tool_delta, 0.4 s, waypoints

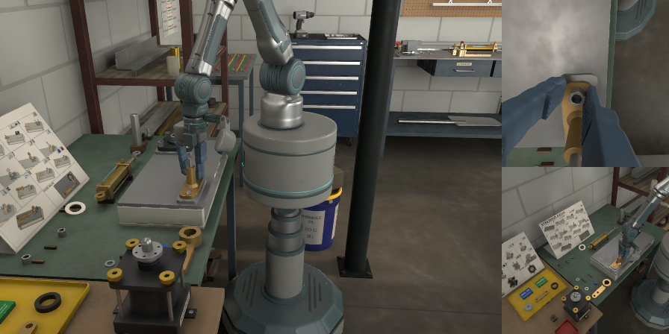R -152 515 1098, 0 100 1, 92 0 -38, 28. Base. Camera 1441, 0 41 91, 100 0 0

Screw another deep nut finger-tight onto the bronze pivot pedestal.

R500498500500500493472 B500500500
